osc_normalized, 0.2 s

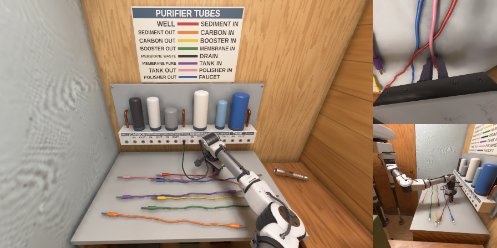R 864 -155 14, 16 -21 -96, 80 60 0, 13. Base. Head 0 28. Camera 260 0 618, 88 0 -47, 0 -100 0

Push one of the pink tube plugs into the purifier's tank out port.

[-0.001, -0.001, 0.149, 0.000, 0.000, 0.000, 0.99, 0.000, 0.000, 0.000, 0.000, 0.000]
